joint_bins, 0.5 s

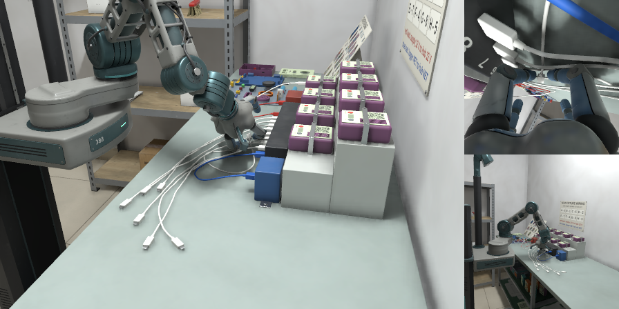R joints -59 91 44 115 -53 31 -172, 487 209 843, 11 74 -66, -97 24 10, 81, tips 0 -27 158, 27 0 157, 0 73 158, -73 0 158. Torso joints 570. Base. Camera 743 -795 1276, -26 86 -44, 96 28 -1

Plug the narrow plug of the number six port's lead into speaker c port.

128 128 128 128 128 128 128 124 128 128 128 128 128 128 128 128 128 128 128 128 128 128 128 128
